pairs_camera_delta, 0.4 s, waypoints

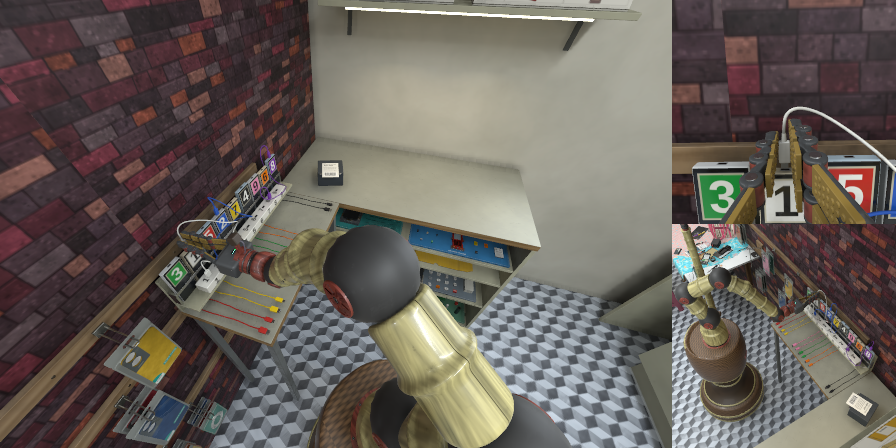R -407 49 713, -95 -26 16, 30 -70 65, 11. Base. Camera 765, 0 -70 -71

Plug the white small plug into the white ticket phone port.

position x=+3 y=+2 z=+0 grip=-11 | base forward=+0 left=+0 turn_left=+0.0
